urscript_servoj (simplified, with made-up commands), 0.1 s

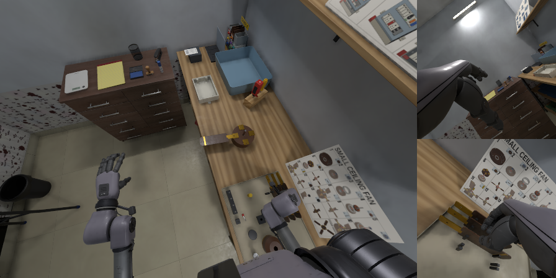R joints -47 7 122 -30 -81 103, 126 -394 120, 0 4 -100, -3 -100 -4, 13, tips 15 33 124, 22 61 126, 5 61 125, -11 40 66, -27 38 59. L joints -25 17 131 12 -23 4, 448 280 328, 70 -12 -71, -70 12 -71, 96, tips 15 12 123, 26 -105 124, 5 -106 125, -16 -106 122, -40 -102 103. Torso joints 625. Base. Head -18 66. Camera 217 -18 915, 39 -13 -91, -31 -95 0
right: servoj([-0.8205, 0.1176, 2.1371, -0.5253, -1.4121, 1.7929])
right: rq_move(220)
right: set_thumb([0.015, 0.033, 0.124])
right: set_index([0.022, 0.061, 0.126])
right: set_middle([0.005, 0.061, 0.125])
right: set_ring([-0.011, 0.040, 0.066])
right: set_little([-0.027, 0.038, 0.059])
left: servoj([-0.4316, 0.2953, 2.2939, 0.2110, -0.4048, 0.0659])
left: rq_move(0)
left: set_thumb([0.015, 0.012, 0.123])
left: set_index([0.026, -0.105, 0.124])
left: set_middle([0.005, -0.106, 0.125])
left: set_ring([-0.016, -0.106, 0.122])
left: set_little([-0.040, -0.102, 0.103])
set_torso([0.625])
set_base([0.000, 0.000, 0.0000])
set_head([-0.3139, 1.1522])

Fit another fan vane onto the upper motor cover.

right: servoj([-0.8105, 0.1081, 2.0522, -0.5744, -1.3518, 1.8388])
right: set_index([0.022, 0.060, 0.125])
right: set_little([-0.027, 0.038, 0.060])
left: servoj([-0.4308, 0.2942, 2.2938, 0.2122, -0.4053, 0.0641])
set_head([-0.3116, 1.1520])
